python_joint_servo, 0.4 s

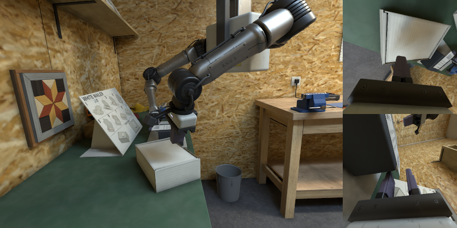R joints 63 37 -118 89 -101 -43 77, 516 -82 87, 54 84 0, 0 0 100, 30. L joints 91 37 -123 69 126 -56 7, 612 275 143, -5 -34 -94, -15 -93 34, 0. Torso joints 475. Base. Camera 910 721 343, -52 -82 -22, -84 55 -6
right.servo_j([1.092, 0.640, -2.059, 1.554, -1.764, -0.752, 1.340])
right.gripper.move(0.030)
left.servo_j([1.584, 0.654, -2.143, 1.208, 2.205, -0.971, 0.118])
left.gripper.move(0.000)
torso.move(0.475)
base.move(0.000, 0.000, 0.000)

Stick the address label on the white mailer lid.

right.servo_j([1.089, 0.577, -2.032, 1.498, -1.739, -0.724, 1.342])
left.servo_j([1.584, 0.654, -2.143, 1.210, 2.206, -0.969, 0.119])
